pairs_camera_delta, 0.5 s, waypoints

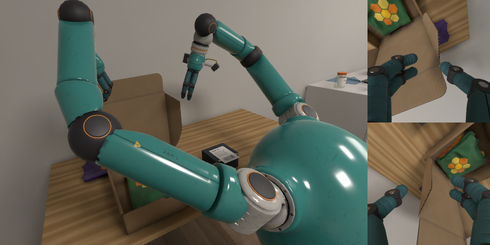R 18 -119 795, -23 83 50, -17 47 -86, 65, tips 0 -41 146, 12 41 147, -12 40 147. L -279 -84 650, -14 68 72, -99 -16 -4, 34, tips 0 26 145, 12 -25 147, -12 -25 146. Base. Camera 1362, -9 -92 -39

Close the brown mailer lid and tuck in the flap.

R: position x=+7 y=+3 z=+33 rotation rx=-1.3 ry=-30.2 rz=-12.9 grip=+1 thumb thumb_x=+0 thumb_y=+0 thumb_z=+0 index index_x=+0 index_y=+0 index_z=+0 middle middle_x=+0 middle_y=+0 middle_z=+0 | L: position x=+5 y=-32 z=+8 rotation rx=-1.9 ry=+13.1 rz=+15.8 grip=+1 thumb thumb_x=+0 thumb_y=+0 thumb_z=+0 index index_x=+0 index_y=+0 index_z=+0 middle middle_x=+0 middle_y=+0 middle_z=+1 | base forward=+0 left=+0 turn_left=+0.0
